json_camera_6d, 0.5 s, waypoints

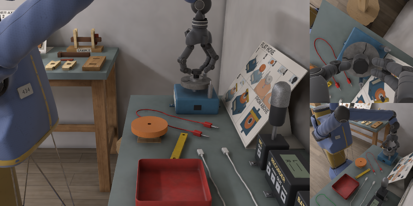R 169 -126 1289, -1 92 39, 89 -17 43, 51, tips 0 -37 161, 15 36 162, -15 36 162. Base. Camera 538, 0 -92 -39
{"arm": {"position": [0.169, -0.126, 1.289], "rotation": [-0.461, -0.349, 0.816, 0.887, -0.168, 0.429], "gripper": 0.051, "thumb": [0.000, -0.037, 0.161], "index": [0.015, 0.036, 0.162], "middle": [-0.015, 0.036, 0.162]}, "base": [0.000, 0.000, 0.000]}

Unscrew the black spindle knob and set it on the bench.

{"arm": {"position": [0.168, -0.117, 1.291], "rotation": [-0.459, -0.349, 0.817, 0.888, -0.176, 0.424], "gripper": 0.051, "thumb": [0.000, -0.037, 0.160], "index": [0.015, 0.036, 0.162], "middle": [-0.015, 0.036, 0.162]}, "base": [0.000, 0.000, 0.000]}
